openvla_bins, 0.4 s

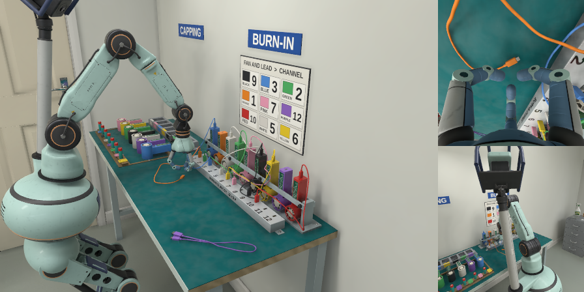R -151 100 1497, -1 94 33, 98 -5 17, 23, tips 0 -20 133, 17 10 133, -17 10 133. Base. Camera 683, -1 -93 -37

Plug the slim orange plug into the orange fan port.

128 129 129 128 128 128 43 128 128 128 128 128 128 128 128 128 128 128 128
